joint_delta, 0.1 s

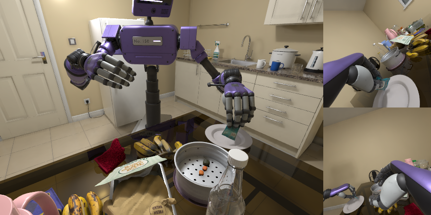R joints 56 19 -36 94 80 -47 26, 831 78 1086, -15 86 -48, 86 36 37, 60, tips 26 39 217, 37 125 219, 7 125 219, -22 126 213, -49 129 191. L joints 11 42 7 114 35 -51 6, 825 600 859, 51 4 -86, -86 11 -50, 0, tips 28 -70 218, 38 -95 221, 7 -87 220, -22 -88 213, -49 -91 191. Torso joints 379. Camera 1572 363 1272, -89 -15 -42, -17 99 0

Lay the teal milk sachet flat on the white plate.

R500500500500500500500499t500500500i500500500m500500500l500500500 Lt501482494i498514495m501505498l500500500
